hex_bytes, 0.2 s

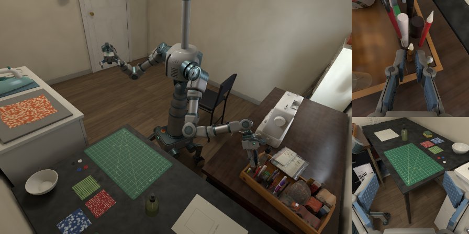R -381 545 1185, 34 21 -91, -94 0 -35, 96. L 504 768 626, 26 69 -67, -93 0 -36, 16. Base. Camera 864, 6 62 79, 99 -10 0

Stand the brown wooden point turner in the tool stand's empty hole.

800800800800800800000800800800800800800CA4800800800
